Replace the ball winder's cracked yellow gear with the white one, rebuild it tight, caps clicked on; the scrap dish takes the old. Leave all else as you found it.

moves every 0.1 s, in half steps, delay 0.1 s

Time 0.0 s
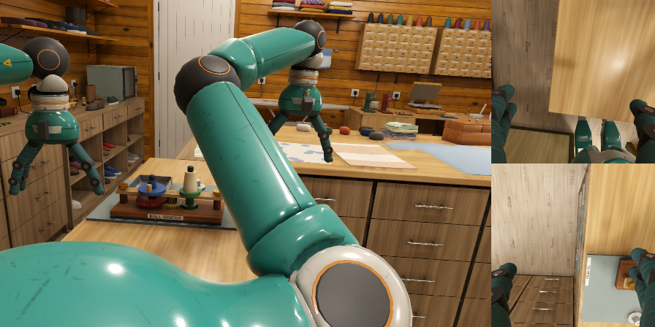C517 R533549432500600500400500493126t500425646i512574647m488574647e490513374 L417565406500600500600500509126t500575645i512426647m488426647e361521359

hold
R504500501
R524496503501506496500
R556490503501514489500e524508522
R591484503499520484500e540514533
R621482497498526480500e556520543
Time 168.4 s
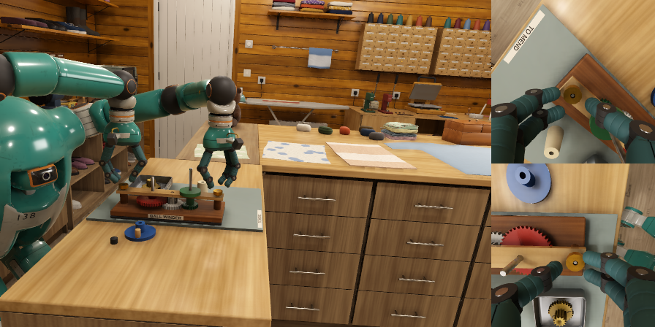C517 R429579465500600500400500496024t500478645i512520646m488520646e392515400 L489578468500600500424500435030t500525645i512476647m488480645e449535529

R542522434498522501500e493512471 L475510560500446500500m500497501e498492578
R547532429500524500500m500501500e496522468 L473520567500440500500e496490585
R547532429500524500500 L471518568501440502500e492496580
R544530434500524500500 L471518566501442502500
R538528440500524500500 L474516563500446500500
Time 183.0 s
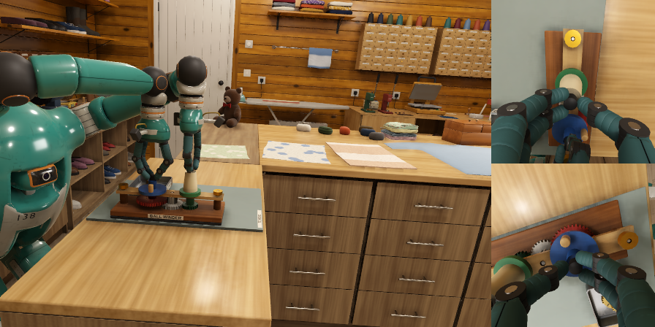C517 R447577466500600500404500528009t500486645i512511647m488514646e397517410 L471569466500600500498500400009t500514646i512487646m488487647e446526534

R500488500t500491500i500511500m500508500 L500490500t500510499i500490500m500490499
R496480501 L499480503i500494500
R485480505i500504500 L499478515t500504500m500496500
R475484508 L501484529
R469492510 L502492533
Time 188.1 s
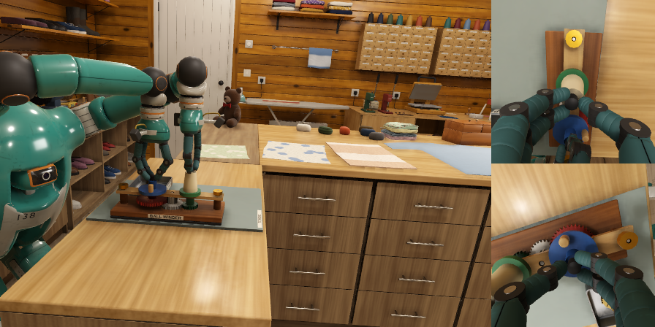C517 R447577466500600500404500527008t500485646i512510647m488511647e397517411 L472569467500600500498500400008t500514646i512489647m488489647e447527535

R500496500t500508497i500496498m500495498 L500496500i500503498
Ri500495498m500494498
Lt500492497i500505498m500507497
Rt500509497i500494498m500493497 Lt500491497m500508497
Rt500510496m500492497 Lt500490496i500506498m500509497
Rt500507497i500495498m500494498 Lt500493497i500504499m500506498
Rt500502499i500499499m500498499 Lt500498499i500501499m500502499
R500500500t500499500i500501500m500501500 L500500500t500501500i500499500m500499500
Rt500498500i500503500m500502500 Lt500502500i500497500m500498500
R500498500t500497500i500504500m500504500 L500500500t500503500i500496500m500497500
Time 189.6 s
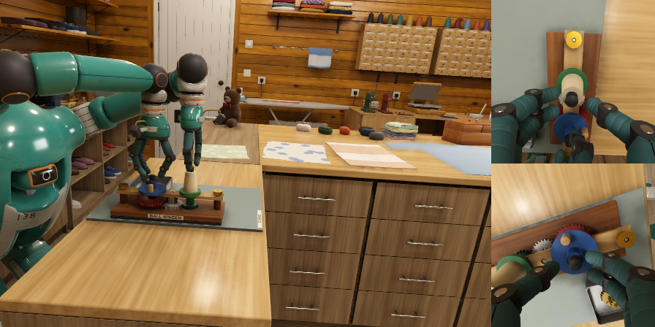C517 R447574466500600500404500527036t500472646i512525647m488526647e397516411 L472566467500600500498500400037t500528646i512473647m488473647e446526534

R447438477 L478450555
R425442467t500499500 L467460575m500499500
R410456461 L461476588i500499500
R408464460e450484434 L460484592
R412464461e452490440 L461486590
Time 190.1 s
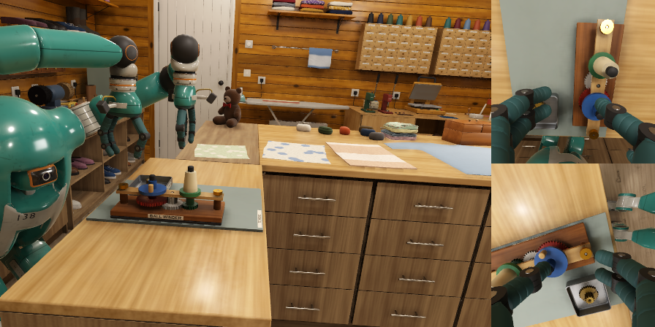C517 R429560458500600500404500528050t500466645i512533647m488533646e386508400 L464556484501600500498500400049t500534646i512467646m488467647e443521549

R426470465e456490453 L469488573
R444476476 L477490553
R470488486 L488496529
hold
R500502500
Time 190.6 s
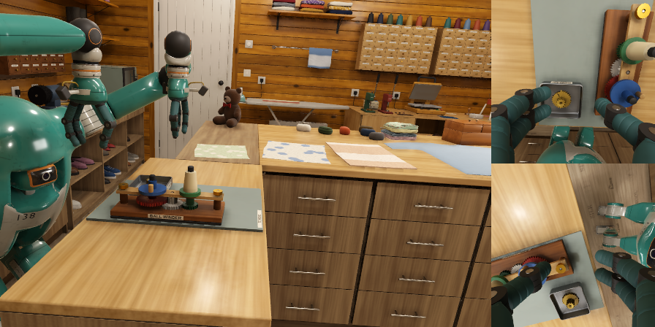C517 R414553452500600500404500528050t500466645i512533647m488533646e376505388 L457554499500600500498500400050t500534646i512467646m488467647e438522566

hold
R500500500
hold
hold
hold
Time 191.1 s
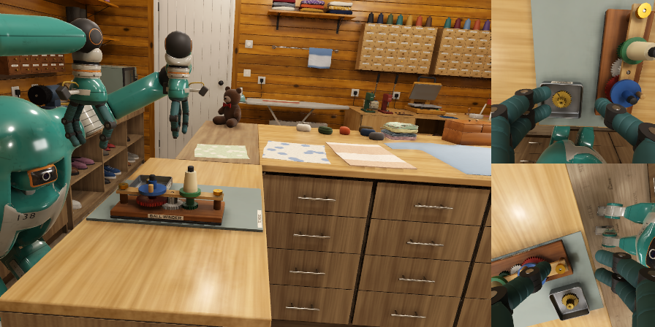C517 R414554452500600500404500528050t500466645i512533647m488533646e376505388 L457554499500600500498500400050t500534646i512467646m488467647e438522566

hold
hold
hold
hold
hold
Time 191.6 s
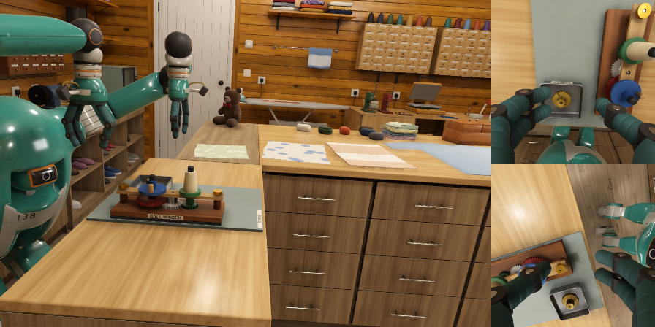C517 R414554452500600500404500528050t500466645i512533647m488533646e376505388 L457554499500600500498500400050t500534646i512467646m488467647e438522566

done
